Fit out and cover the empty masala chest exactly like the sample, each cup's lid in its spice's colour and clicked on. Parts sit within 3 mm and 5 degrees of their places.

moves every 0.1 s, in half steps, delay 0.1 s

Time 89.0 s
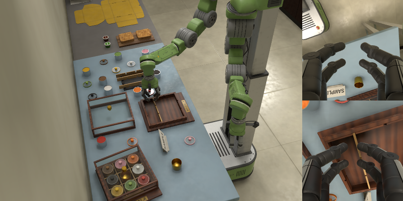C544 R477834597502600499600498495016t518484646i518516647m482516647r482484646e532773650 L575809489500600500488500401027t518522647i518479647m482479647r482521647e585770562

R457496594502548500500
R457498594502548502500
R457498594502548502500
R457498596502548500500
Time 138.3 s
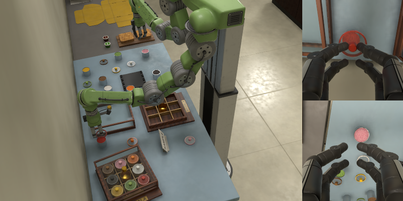C544 R460814723500600500556500417015t519484647i518516647m482515647r482485647e503767661 L409825525500600500529500404013t518514647i518485647m482485646r482513646e484774538

L502522504t500494498m500505498r500495498
L502518500500500502500t500495499i500507498m500500499r500500499
L504510500t500497499i500505499m500497501r500503501
Lt500497499i500504499m500496502r500504502
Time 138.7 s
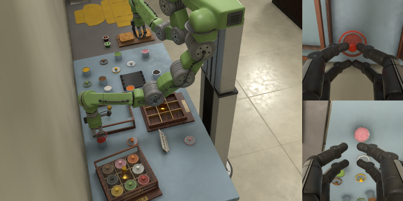C544 R459814723500600500556500417015t519484647i518516647m482515647r482485647e503767661 L409830526500600500529500404011t518514647i518486646m482491644r482507644e485775539

Lt500498499i500503499m500496502r500504502
Lm500497501r500503501
L500500498t500498499i500502499m500497501r500503501
L494510496
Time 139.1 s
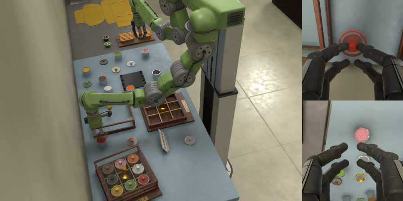C544 R459814723500600500556500417015t519484647i518516647m482515647r482485647e503767661 L409830526500600500529500404012t518514647i518486647m482487646r482511645e485776539

L490520495t500499499
L492524495
L496522496t500495498i500509497m500505498r500495498
L502524498t500484493i500523489m500520490r500480490
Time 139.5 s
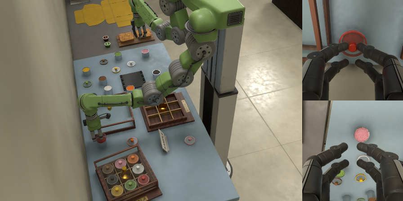C544 R459814723500600500556500417015t519484647i518516647m482515647r482485647e503767661 L407834525500600500529500404013t518514646i518485647m482485646r482513646e483775539

L504524498t500473485i500537477m500535479r500466478
L504526500t500467480i500543469m500536474r500464474
L504526500m500533476r500468476
L504528500t500469481
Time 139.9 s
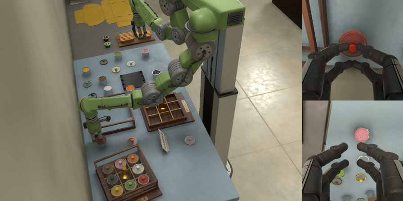C544 R460814723500600500556500417015t519484647i518516647m482515647r482485647e503767661 L406838525499600500529500404008t518512645i518488645m482495642r482504642e483775538

L504522500
L504508500
L504494500
L504480500
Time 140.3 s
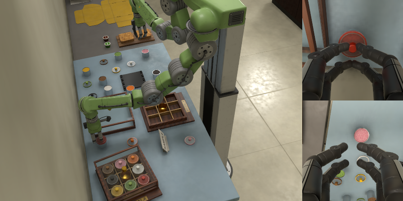C544 R459814723500600500556500417015t519484647i518516647m482515647r482485647e503767661 L407838525500600500529500404008t518512645i518488645m482495642r482504642e483775539

L504470500
L506476500
hold
hold
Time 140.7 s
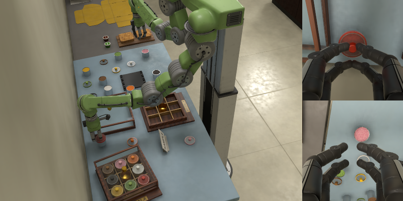C544 R459814723500600500556500417015t519484647i518516647m482515647r482485647e503767661 L407835525500600500529500404008t518512645i518488645m482495642r482504642e483775539

hold
hold
hold
hold
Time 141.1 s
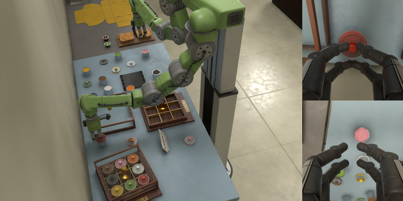C544 R459814723500600500556500417015t519484647i518516647m482515647r482485647e503767661 L407834525500600500529500404008t518512645i518488645m482495642r482504642e483775539

hold
L504504500
L502512500
L502514500
